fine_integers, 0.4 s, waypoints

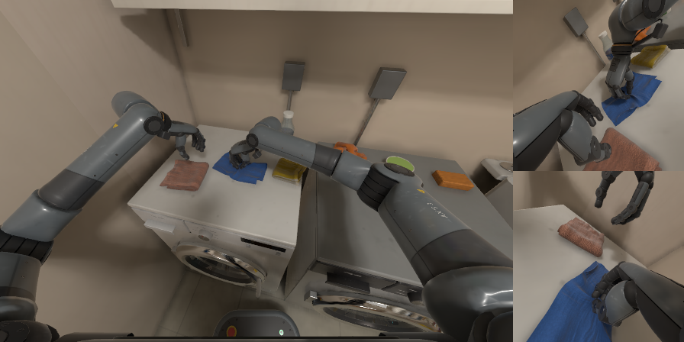R 642 66 867, 0 1 -100, 38 93 1, 0, tips 18 43 119, 25 59 123, 6 61 123, -14 59 121. L 601 224 978, -1 0 -100, -82 57 1, 41, tips 16 -18 123, 26 -76 124, 6 -76 124, -15 -76 121. Base. Head 0 46. Camera 130 0 1366, 70 0 -72, 0 -100 0
64228,6632,86656,6046,30814,200,0,1767,4345,11937,2459,5860,12307,560,6067,12293,-1362,5856,12056,60142,22388,97781,14623,-27741,-53,4140,1625,-1796,12333,2617,-7574,12448,560,-7598,12448,-1520,-7611,12085,0,0,0,-8,8009

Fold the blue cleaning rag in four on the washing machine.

64242,6642,86919,6049,30822,189,0,1867,5048,11739,2360,5172,12113,560,5657,12193,-1365,5693,12057,60169,22392,97760,14620,-27738,-55,4140,1634,-1770,12334,2602,-7617,12453,560,-7549,12452,-1554,-7588,12082,-3,0,4,-8,8006
